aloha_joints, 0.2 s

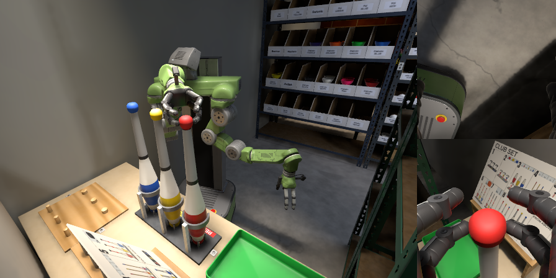R joints -40 56 62 32 22 -91 120, 625 235 1135, 79 55 -28, 57 -82 0, 41, tips 18 -29 146, 18 28 146, -18 26 146, -18 -24 145. L joints 74 -31 88 48 130 134 -105, 187 561 532, 0 0 -100, 94 33 0, 126, tips 18 74 147, 18 -74 147, -18 -74 147, -18 74 147. Torso joints 354. Base. Camera 1125 483 1341, -84 -31 -45, -32 95 -5
[1.289, -0.538, 1.542, 0.842, 2.276, 2.344, -1.825, 1.00, 0.018, 0.074, 0.147, 0.018, -0.074, 0.147, -0.018, -0.074, 0.147, -0.018, 0.074, 0.147, -0.701, 0.977, 1.090, 0.559, 0.384, -1.592, 2.088, 0.33, 0.018, -0.029, 0.146, 0.018, 0.028, 0.146, -0.018, 0.026, 0.146, -0.018, -0.024, 0.145, 0.354, 0.000, 0.000, 0.000]

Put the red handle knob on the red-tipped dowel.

[1.289, -0.538, 1.542, 0.842, 2.276, 2.344, -1.825, 1.00, 0.018, 0.074, 0.147, 0.018, -0.074, 0.147, -0.018, -0.074, 0.147, -0.018, 0.074, 0.147, -0.700, 0.976, 1.090, 0.559, 0.385, -1.593, 2.089, 0.36, 0.019, -0.030, 0.146, 0.018, 0.030, 0.146, -0.018, 0.017, 0.143, -0.018, -0.015, 0.142, 0.354, 0.000, 0.000, 0.000]
